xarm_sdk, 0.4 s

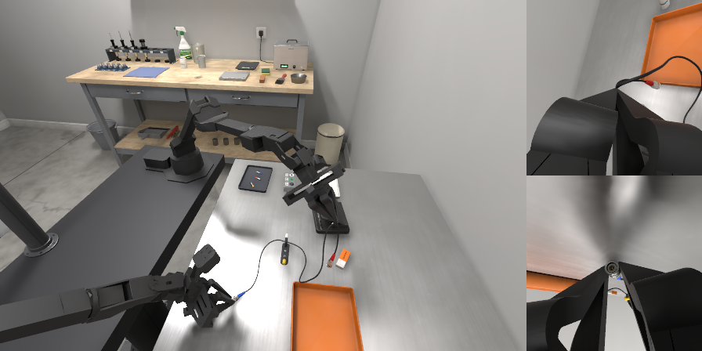R 429 -44 867, 62 37 -69, -70 66 -27, 13. L 649 98 1061, 67 -39 -64, -71 -6 -70, 0. Camera 576 -293 1478, -18 76 -63, 98 22 -1
right.set_servo_cartesian([429.2, -43.6, 867.0, -158.4, 41.8, -118.8])
right.set_gripper_position(161)
left.set_servo_cartesian([648.6, 97.5, 1061.1, -132.2, -18.4, -104.3])
left.set_gripper_position(0)

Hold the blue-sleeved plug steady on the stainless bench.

right.set_servo_cartesian([429.3, -43.5, 867.0, -158.5, 41.9, -118.8])
right.set_gripper_position(33)
left.set_servo_cartesian([625.5, 191.4, 1038.2, -144.9, -26.1, -82.1])
